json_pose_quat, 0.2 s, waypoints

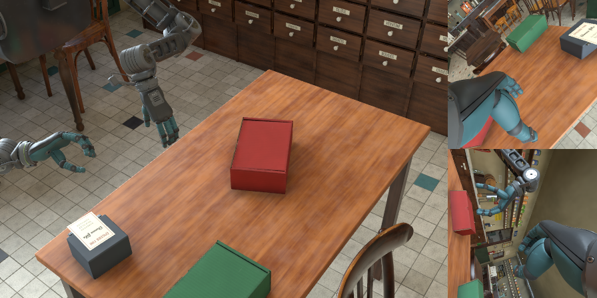R 411 -246 1024, 94 10 -32, 14 75 65, 32, tips 15 23 124, 21 70 125, 5 70 125, -12 70 122. L 431 -3 960, -15 5 -99, -95 28 16, 82, tips 15 2 124, 20 -96 125, 4 -95 125, -13 -95 121. Base. Camera 1324 -848 1914, -47 60 -65, 81 58 -5
{"right": {"position": [0.411, -0.246, 1.024], "rotation": [0.533, 0.258, 0.769, 0.241], "gripper": 0.032, "thumb": [0.015, 0.023, 0.124], "index": [0.021, 0.070, 0.125], "middle": [0.005, 0.070, 0.125], "ring": [-0.012, 0.070, 0.122]}, "left": {"position": [0.431, -0.003, 0.960], "rotation": [0.046, 0.597, -0.798, -0.067], "gripper": 0.082, "thumb": [0.015, 0.002, 0.124], "index": [0.020, -0.096, 0.125], "middle": [0.004, -0.095, 0.125], "ring": [-0.013, -0.095, 0.121]}, "base": [0.000, 0.000, 0.000]}

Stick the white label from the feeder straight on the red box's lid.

{"right": {"position": [0.406, -0.252, 1.025], "rotation": [0.502, 0.355, 0.731, 0.297], "ring": [-0.012, 0.070, 0.121]}, "left": {"position": [0.431, -0.003, 0.959], "thumb": [0.015, 0.001, 0.124], "middle": [0.003, -0.095, 0.125]}}
